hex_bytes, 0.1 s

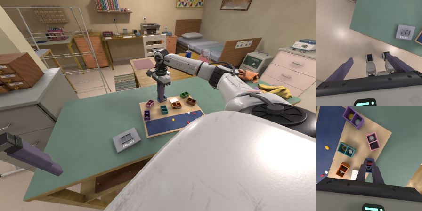R 15 444 560, 0 100 0, -56 0 83, 19. L -280 271 24, 0 100 0, 66 0 75, 128. Base. Head -48 43. Camera 496, 0 68 73, 100 0 0

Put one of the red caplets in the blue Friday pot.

800800800800800800C27800800800800800800000800800800800800
